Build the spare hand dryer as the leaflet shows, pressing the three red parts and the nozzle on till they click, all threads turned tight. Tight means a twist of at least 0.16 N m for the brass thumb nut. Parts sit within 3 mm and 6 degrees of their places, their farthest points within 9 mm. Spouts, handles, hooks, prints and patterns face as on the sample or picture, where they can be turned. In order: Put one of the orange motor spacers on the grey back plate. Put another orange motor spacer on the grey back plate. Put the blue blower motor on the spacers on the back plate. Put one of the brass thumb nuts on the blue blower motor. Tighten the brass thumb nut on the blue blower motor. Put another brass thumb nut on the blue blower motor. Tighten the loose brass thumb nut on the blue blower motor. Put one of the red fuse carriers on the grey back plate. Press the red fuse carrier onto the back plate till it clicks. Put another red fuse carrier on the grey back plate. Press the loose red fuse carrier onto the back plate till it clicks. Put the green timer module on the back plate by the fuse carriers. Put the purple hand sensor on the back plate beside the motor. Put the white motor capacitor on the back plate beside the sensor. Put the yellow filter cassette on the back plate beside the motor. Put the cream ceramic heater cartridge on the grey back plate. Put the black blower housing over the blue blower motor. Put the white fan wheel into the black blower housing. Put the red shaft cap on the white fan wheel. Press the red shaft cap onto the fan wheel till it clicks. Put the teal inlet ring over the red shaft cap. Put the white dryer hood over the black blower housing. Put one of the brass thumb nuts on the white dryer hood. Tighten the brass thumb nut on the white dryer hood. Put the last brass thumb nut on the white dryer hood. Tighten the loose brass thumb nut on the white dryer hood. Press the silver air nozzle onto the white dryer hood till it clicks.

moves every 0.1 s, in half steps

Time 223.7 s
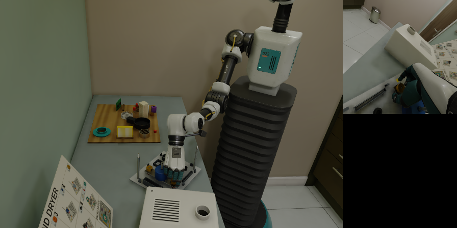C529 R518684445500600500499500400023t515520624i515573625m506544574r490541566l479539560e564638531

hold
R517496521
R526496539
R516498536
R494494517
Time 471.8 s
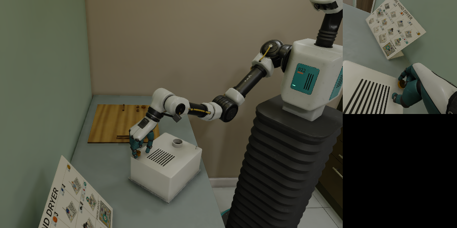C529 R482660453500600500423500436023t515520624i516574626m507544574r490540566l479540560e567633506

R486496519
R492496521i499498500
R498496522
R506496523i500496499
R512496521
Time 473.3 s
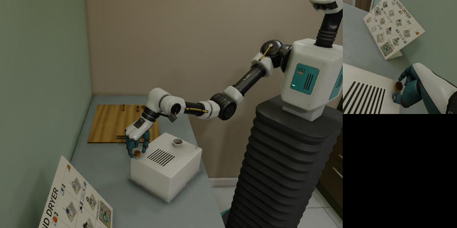C529 R478660453500600500423500436023t515520624i516573625m507544574r490540566l479540560e565630505

hold
hold
hold
hold
hold
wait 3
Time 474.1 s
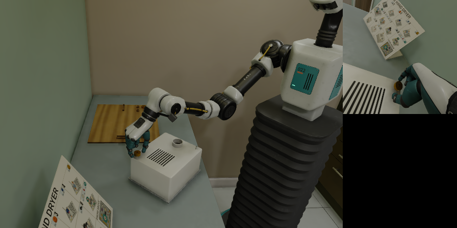C529 R478660453500600500423500436023t515520624i516573625m507544574r490540566l479540560e565630505

R509496491
R517496486
R529496487
R534496497
R527496509
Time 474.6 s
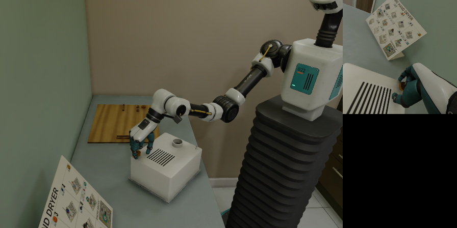C529 R483660451500600500423500436023t515520624i516573625m507544574r490540566l479540560e568633504

R513496515
R495496514
R485496509
R481496510
R481498514i499500500
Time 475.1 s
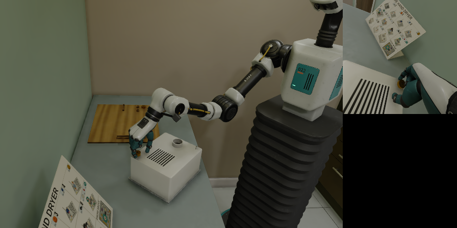C529 R481660454500600500423500436024t515520624i516575625m507544574r490540566l479540560e567633506

R486496519i498499500
R492496521
R498496524i499497500
R504496522
R512496519i500495500
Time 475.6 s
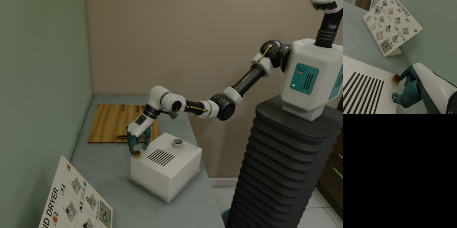C529 R479660459500600500423500436024t515520624i514576625m507544574r490540566l479540560e565633509

R514496517
R506496517i501495500
R495496512i501495500
R483496490i501498500
R477496468i501501500
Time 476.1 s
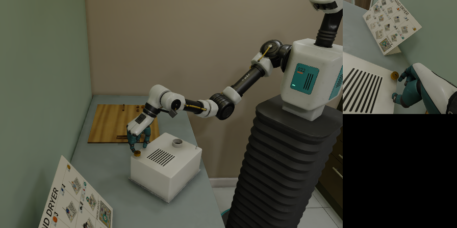C529 R478660460500600500423500436022t515520624i515571626m507544574r490540566l479540560e565634511

R491496451i500502500
R513496449
R538496461
R550494481
R538496504
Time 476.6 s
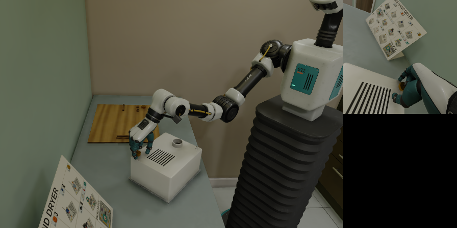C529 R483660451500600500423500436023t515520624i515573626m507544574r490540566l479540560e568632504

R515496515
R495498516
R485498509
R481498510
R481498514
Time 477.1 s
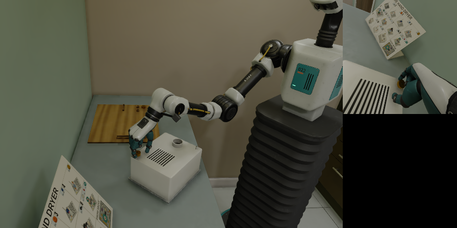C529 R481660454500600500423500436024t515520624i515575626m507544574r490540566l479540560e567633506

R486496519
R492496521
R500496524i500497499
R506496523i500496499
R512496519
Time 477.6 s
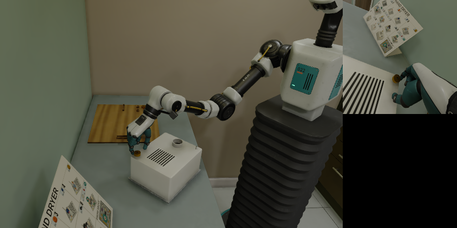C529 R479660459500600500423500436024t515520624i514575625m507544574r490540566l479540560e566633509

R514496517i500495499
R507496515
R495496512
R483496492i501498500
R477496468i501501501
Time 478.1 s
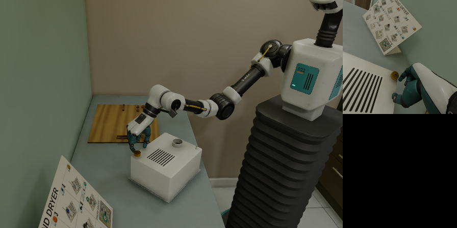C529 R478660460500600500423500436022t515520624i515571625m507544574r490540566l479540560e565634511

R491494449i500502501
R513496447
R538496463
R550496483
R538496504
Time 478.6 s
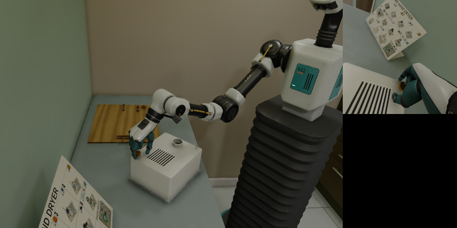C529 R483660451500600500423500436023t515520624i515573626m507544574r490540566l479540560e568632504

R517496516
R495496516
R485498509
R479496508
R481498514
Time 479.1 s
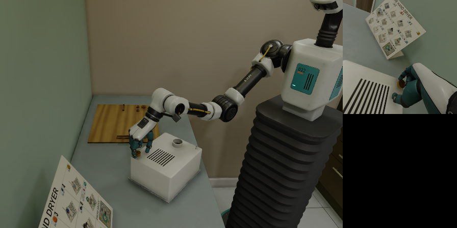C529 R481660454500600500423500436024t515520624i515575626m507544574r490540566l479540560e567633506

R486496519i500498499
R492496521i500497499
R498496524
R506496523i500495500
R512496519
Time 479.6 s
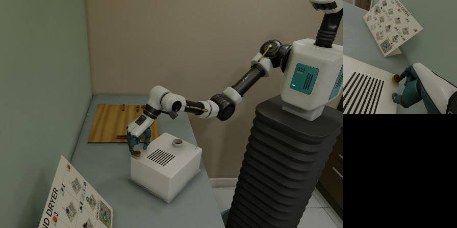C529 R479660459500600500423500436024t515520624i515576625m507544574r490540566l479540560e566633509

R514496517i500494500
R506496517
R495496512
R483496490
R477496472i500501500
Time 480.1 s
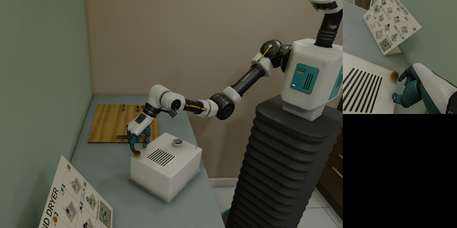C529 R478660460500600500423500436022t515520624i515570625m507544574r490540566l479540560e565634511

R482496472i500502500
R493496487i500502500
R502494498i500502500
Ri500501500
hold
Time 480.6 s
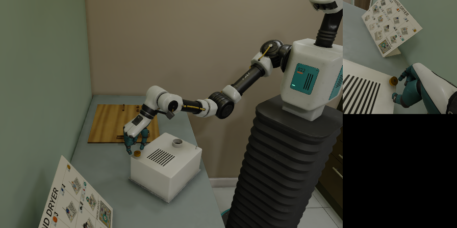C529 R476660458500600500423500436023t515520624i515573625m507544574r490540566l479540560e563630508

R507496489
R515496467
R530496459
R545496470
R545498492
